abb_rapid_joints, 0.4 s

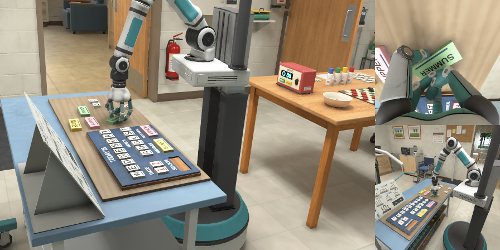R joints -14 36 123 0 21 -117, 469 103 31, 0 0 -100, -66 75 0, 41, tips 0 -39 147, -20 7 93, 14 19 146, -13 19 146, 13 4 122. Torso joints 698. Base. Camera 769 1767 684, -33 -87 -37, -94 33 7
MoveAbsJ [-14.0,36.1,122.9,0.0,20.9,-117.3], vmax, fine, tool0;
g_MoveTo 41.1;
Set_thumb [0.0,-38.9,146.8];
Set_index [-19.6,6.9,93.0];
Set_middle [13.9,19.2,146.3];
Set_ring [-13.3,18.8,146.5];
Set_little [13.1,4.3,122.1];
Set_torso [697.6];
Set_base [0.0,0.0,0.0];

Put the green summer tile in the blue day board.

g_MoveTo 21.9;
Set_thumb [0.0,-31.1,144.0];
Set_index [-19.5,6.7,93.4];
Set_middle [10.7,14.6,146.8];
Set_ring [-10.6,13.9,146.9];
Set_little [13.8,5.0,120.8];
Set_base [0.0,0.1,0.0];
